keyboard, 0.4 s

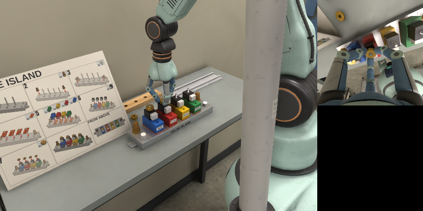R 2 472 775, 0 100 -1, 97 0 -26, 19, tips 0 -17 146, 17 9 146, -14 9 146. Base. Camera 586, -2 54 84, 100 3 0

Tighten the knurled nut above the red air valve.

> e11 z4 thumb 0 -13 4 index 13 8 5 middle -14 7 6
